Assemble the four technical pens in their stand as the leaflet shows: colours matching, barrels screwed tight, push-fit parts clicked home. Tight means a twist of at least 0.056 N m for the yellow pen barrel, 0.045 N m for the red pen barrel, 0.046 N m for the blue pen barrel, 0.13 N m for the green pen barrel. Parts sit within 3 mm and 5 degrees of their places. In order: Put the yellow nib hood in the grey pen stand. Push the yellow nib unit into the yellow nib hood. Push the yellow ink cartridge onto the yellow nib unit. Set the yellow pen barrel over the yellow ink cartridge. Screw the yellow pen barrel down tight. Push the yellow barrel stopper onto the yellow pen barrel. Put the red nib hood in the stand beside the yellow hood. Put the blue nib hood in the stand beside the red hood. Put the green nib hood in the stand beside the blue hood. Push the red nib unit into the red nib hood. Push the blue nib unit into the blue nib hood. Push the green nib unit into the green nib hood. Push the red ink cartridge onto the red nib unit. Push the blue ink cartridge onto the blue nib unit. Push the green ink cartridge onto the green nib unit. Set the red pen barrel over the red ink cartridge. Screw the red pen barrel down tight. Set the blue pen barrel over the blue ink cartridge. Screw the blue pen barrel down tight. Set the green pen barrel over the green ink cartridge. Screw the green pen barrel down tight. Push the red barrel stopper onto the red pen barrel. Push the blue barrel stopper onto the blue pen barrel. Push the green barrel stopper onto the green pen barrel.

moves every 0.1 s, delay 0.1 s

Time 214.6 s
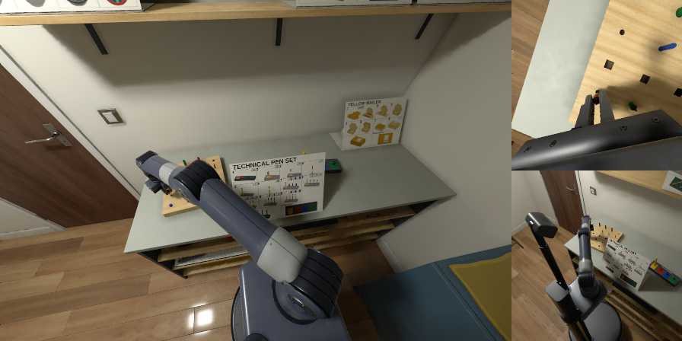C549 R393676364491599506557500582012e464589315 E491549

R503470500
R505468501
R508467501
R512465502
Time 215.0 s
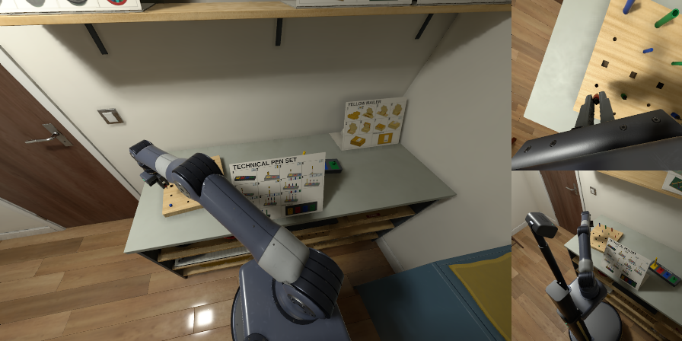C549 R394663365491599506557500582012e466582314 E491549

R518464504
R527468507500501500500
R535473509
R544483511500501499500
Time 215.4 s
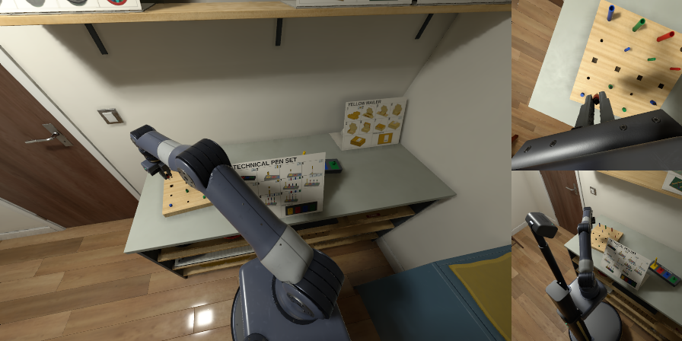C549 R401650367491599506558500582012e472570314 E491549

R550492513500501499500
R553497514
R554498514500501500500
R554499514
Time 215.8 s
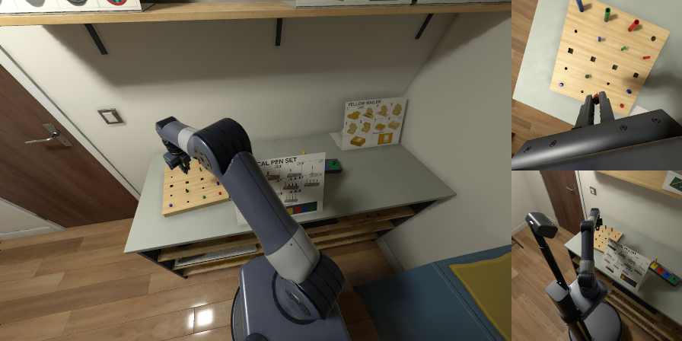C549 R425645374491599506559500581012e485557314 E491549

R553499514
R554499514500501499500
R553499514
R554499514500501500500
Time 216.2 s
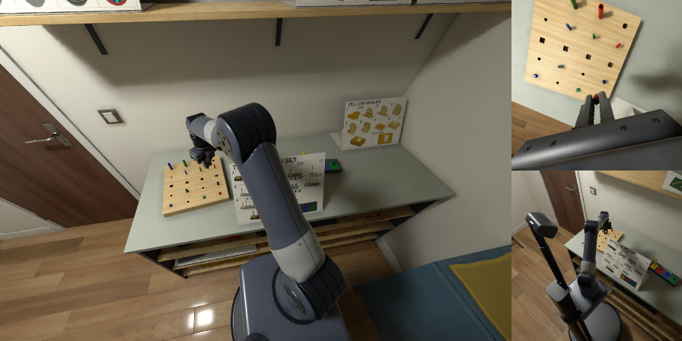C549 R448645381492599506560500580012e497550315 E491549

R554499514500501500500
R554499514
R554499514500501499500
R553499514
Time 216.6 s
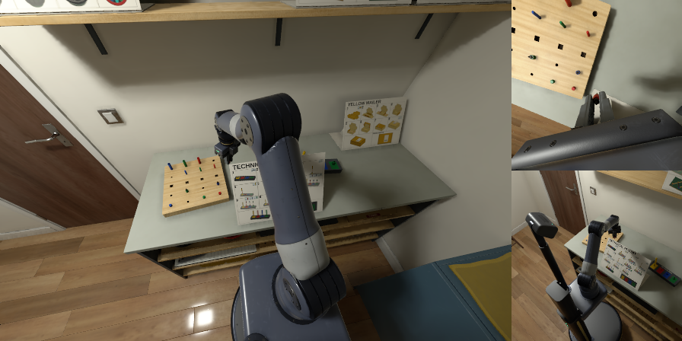C549 R471645388491599506561500580012e508546317 E491549

R554499514500501500500
R554499514500502500500
R553499514
R553499514
